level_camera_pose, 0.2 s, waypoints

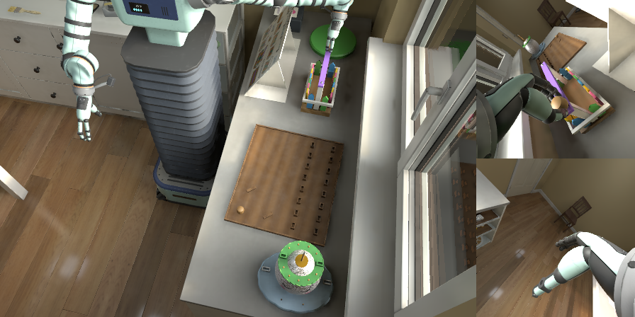R -502 1039 766, 0 100 0, -22 0 -98, 81, tips 13 -10 103, 18 89 104, 3 90 105. L 352 1200 1280, 0 100 -1, 25 1 97, 23, tips 13 -22 104, 18 -57 105, 3 -57 105. Base. Camera 1405, -2 85 52, 100 3 0
R375760441500600500478500402081t500500500i500500500m500500500 L588800570500600499525501597023t500500500i500500500m500500500 B500500500

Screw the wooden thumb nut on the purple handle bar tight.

R374760442500600500478500402081 L588800570500600500525500597009t500497500i501502499m500501499 B499501500
